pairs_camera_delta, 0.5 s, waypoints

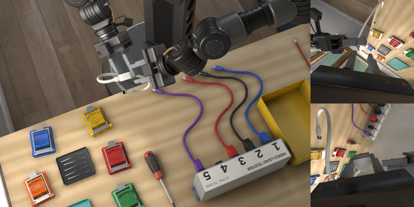R -83 -90 1314, 43 87 25, 72 -16 -68, 46. L -52 -86 1243, -64 13 76, 29 95 8, 33. Camera 1417, -2 -43 -90

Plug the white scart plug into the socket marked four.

R: position x=+0 y=+0 z=+0 grip=-10 | L: position x=-49 y=+9 z=+56 rotation rx=+0.7 ry=+0.2 rz=+0.7
